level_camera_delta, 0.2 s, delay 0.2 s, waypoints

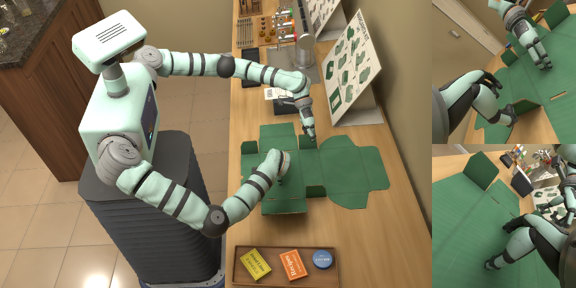R 44 1102 896, 1 100 1, 29 -1 96, 73, tips 12 -3 105, 18 82 106, 3 82 104. L 156 1046 1001, 4 99 -17, -22 17 96, 25, tips 14 -14 89, 13 -67 92, 5 -36 62. Base. Camera 1116, -13 71 70, 98 18 0

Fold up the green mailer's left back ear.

R500509498500500501499t500501500i500500500m501499501 L500512473500500501502t500502501i500500500m501500500 B500500500
